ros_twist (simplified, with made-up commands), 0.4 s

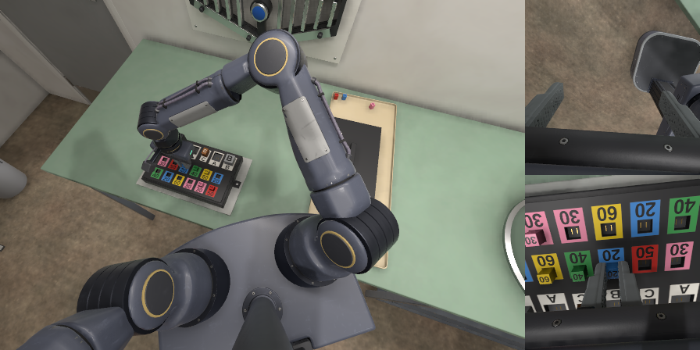R 420 140 67, 0 0 -100, 56 83 0, 13. L 172 462 355, 0 0 -100, 10 -99 0, 110. Base. Head -15 66. Camera 29 -13 743, 39 -11 -91, -26 -97 0

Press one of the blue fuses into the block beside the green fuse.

right_twist: {linear: {x: 0.000, y: -0.001, z: 0.000}, angular: {x: -0.01, y: 0.00, z: 0.02}}
right_gripper: {position: 0.027}
left_twist: {linear: {x: -0.001, y: -0.001, z: 0.000}, angular: {x: 0.00, y: 0.00, z: 0.00}}
left_gripper: {position: 0.110}
cmd_vel: {linear: {x: 0.000, y: 0.000}, angular: {z: 0.000}}
head: {pan: 0.00, tilt: 0.00}
